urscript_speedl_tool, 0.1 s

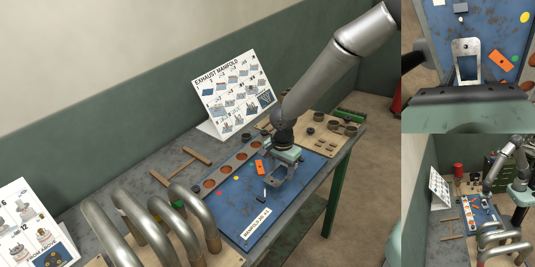R 172 640 601, 0 100 0, -67 0 74, 58. Base. Camera 675, -10 58 81, 99 16 0

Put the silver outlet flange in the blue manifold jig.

speedl(in_tool([-0.002, -0.008, 0.016, 0.00, 0.00, 0.00]), a=5)
rq_move(146)
set_base([0.000, 0.000, 0.00])
